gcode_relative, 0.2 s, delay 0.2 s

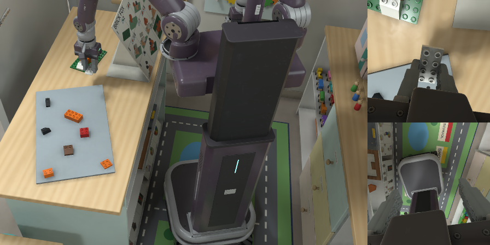R 329 -119 958, 0 0 -100, 0 -100 0, 94. L 289 502 867, -2 0 -100, -42 -91 1, 31. Base. Camera -1070 444 2065, 64 -17 -75, -18 -98 6

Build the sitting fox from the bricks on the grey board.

T2 G91 G1 X47.7 Y-1.8 Z1.7 A0.0 B0.1 C-1.6 S20.6
